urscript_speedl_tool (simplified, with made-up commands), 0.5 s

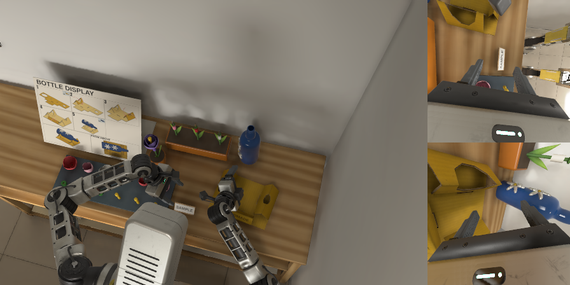R 16 1582 527, 30 60 74, -19 -72 67, 91. L -206 1544 469, 41 89 -17, -39 0 -92, 67. Camera 1673, -4 92 39, 100 4 0

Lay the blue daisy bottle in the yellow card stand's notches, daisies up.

right: speedl(in_tool([0.005, 0.069, 0.055, 0.19, -0.68, -0.98]), a=5)
right: rq_move(34)
left: speedl(in_tool([-0.039, 0.034, -0.027, 0.00, 0.00, 0.00]), a=5)
left: rq_move(100)
